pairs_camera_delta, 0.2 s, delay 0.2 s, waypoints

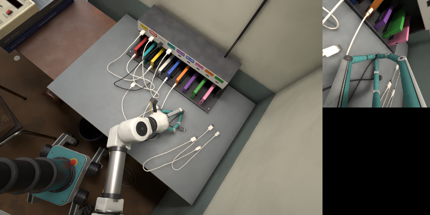R 83 28 870, 59 -16 79, 76 45 -47, 7, tips 0 -10 198, 8 5 198, -8 5 199. Base. Camera 841, 8 -31 -95

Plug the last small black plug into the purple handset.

position x=+1 y=-2 z=-7 rotation rx=-0.2 ry=+0.0 rz=+0.1 grip=-3 thumb thumb_x=+0 thumb_y=+1 thumb_z=+0 index index_x=+0 index_y=+0 index_z=+0 middle middle_x=+2 middle_y=-3 middle_z=-1 | base forward=+0 left=-1 turn_left=+0.0
